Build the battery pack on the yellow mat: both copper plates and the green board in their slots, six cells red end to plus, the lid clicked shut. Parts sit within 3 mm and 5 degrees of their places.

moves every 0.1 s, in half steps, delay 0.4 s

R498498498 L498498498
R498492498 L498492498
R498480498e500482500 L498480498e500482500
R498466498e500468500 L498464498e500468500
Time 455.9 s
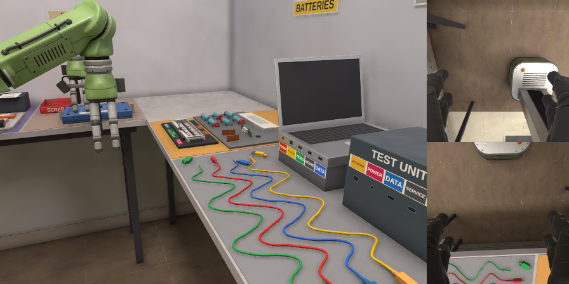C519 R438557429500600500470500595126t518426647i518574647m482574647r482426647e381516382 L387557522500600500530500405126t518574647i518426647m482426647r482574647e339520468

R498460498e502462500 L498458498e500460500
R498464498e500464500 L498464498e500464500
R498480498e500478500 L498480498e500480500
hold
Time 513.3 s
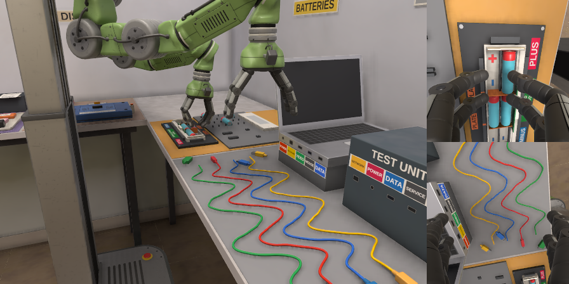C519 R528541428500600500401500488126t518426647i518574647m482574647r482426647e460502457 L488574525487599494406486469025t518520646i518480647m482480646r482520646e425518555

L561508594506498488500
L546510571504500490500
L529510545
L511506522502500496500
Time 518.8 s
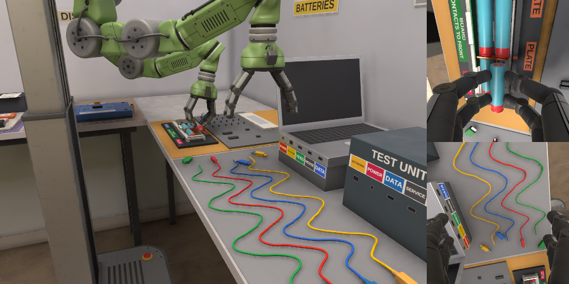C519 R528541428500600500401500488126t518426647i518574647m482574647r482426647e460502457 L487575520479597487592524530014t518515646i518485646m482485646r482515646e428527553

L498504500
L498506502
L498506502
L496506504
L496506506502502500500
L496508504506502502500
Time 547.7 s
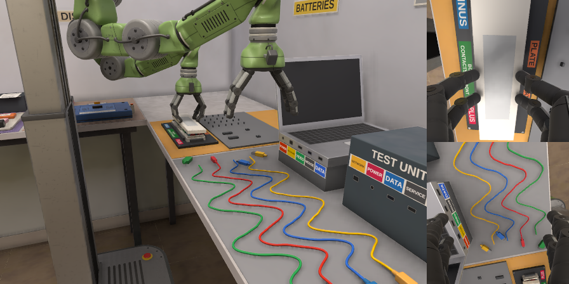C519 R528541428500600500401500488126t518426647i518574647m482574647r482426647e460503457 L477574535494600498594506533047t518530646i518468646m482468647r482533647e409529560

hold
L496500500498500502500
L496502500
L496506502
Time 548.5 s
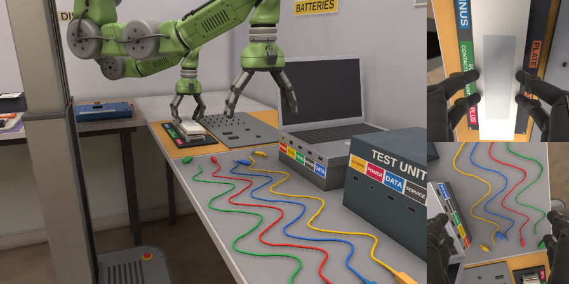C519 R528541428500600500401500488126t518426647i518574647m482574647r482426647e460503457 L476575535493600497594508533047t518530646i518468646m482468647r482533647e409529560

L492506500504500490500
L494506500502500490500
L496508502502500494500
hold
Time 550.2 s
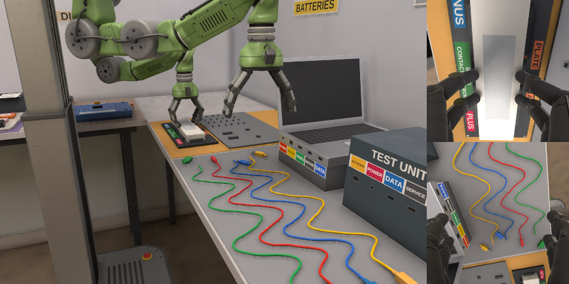C519 R527541428500600500401500488126t518426647i518574647m482574647r482426647e460503457 L476578535501600500594500533047t519530646i518467646m482467646r482533646e405532561

L496504502
L496500500
L496498500
hold
hold
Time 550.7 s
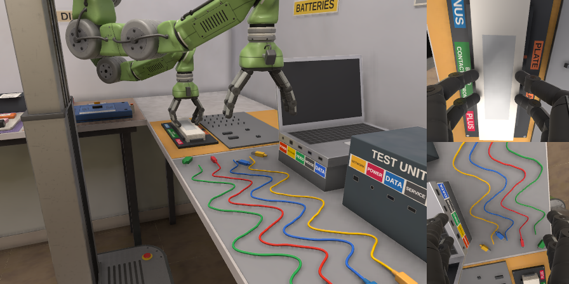C519 R528541428500600500401500488126t518426647i518574647m482574647r482426647e460503457 L476577535500600500594500533047t518530646i518467646m482467646r482533646e405532561

Lt500487497i500521495m500521495r500478495
L498500502t500496499i500510498m500511498r500489498
Lt500505500i500498500m500498500r500501500
Lt500509500i500494500m500494500r500506500
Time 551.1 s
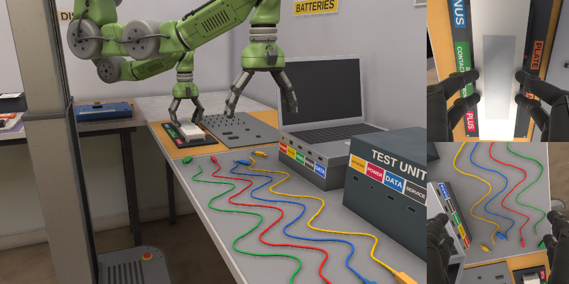C519 R528541428500600500401500488126t518426647i518574647m482574647r482426647e460503457 L475577535500600500594500533047t518530646i518467646m482467646r482533646e405532561

L498498502t500510500i500493500m500493500r500507500
L498494502t500506500i500493500r500507500
L498480500t500501500i500497500r500503500
L498466500m500499500
L496448502i500501500r500499500
L496434502
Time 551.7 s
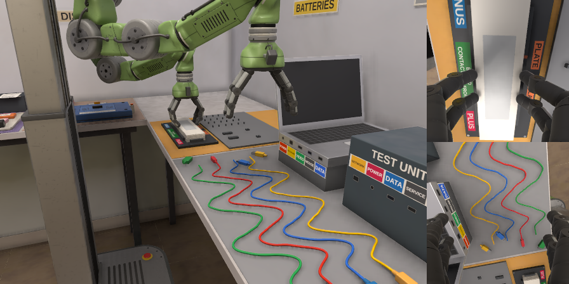C519 R528541428500600500401500488126t518426647i518574647m482574647r482426647e460503457 L475577535500600500594500533061t518539646i518462646m482462646r482538646e405532561

L498432502
L498438502
L498450500
L498466500
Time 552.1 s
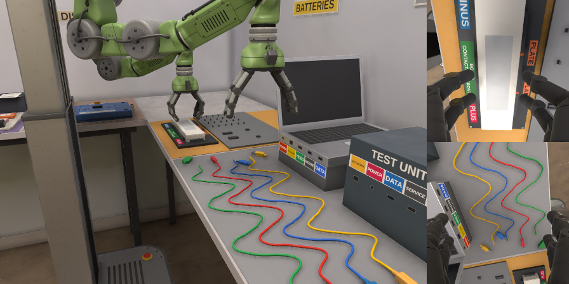C519 R528541428500600500401500488126t518426647i518574647m482574647r482426647e460503457 L475568535500600500594500533062t518539646i518461646m482461646r482539646e406526561

Re500502500 L498484502e500478500
hold
hold
hold
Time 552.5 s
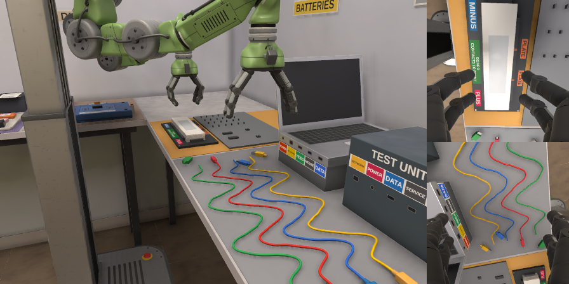C519 R528541428500600500401500488126t518426647i518574647m482574647r482426647e460503457 L475556535500600500594500533062t518539646i518461646m482461646r482539646e407519561

hold
hold
hold
hold
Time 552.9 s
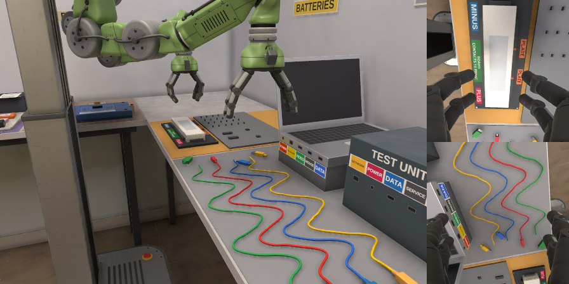C519 R528541428500600500401500488126t518426647i518574647m482574647r482426647e460503457 L475555535500600500594500533062t518539646i518461646m482461646r482539646e407517561

hold
hold
hold
hold
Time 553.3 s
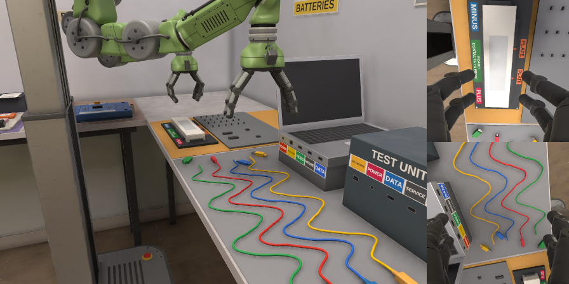C519 R528541428500600500401500488126t518426647i518574647m482574647r482426647e460503457 L475555535500600500594500533062t518539646i518461646m482461646r482539646e407517561

hold
hold
hold
hold
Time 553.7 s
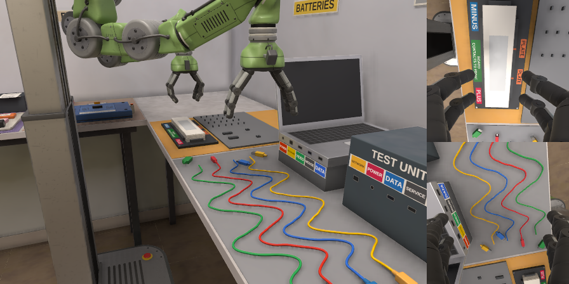C519 R528541428500600500401500488126t518426647i518574647m482574647r482426647e460503457 L475555535500600500594500533062t518539646i518461646m482461646r482539646e407517561

done
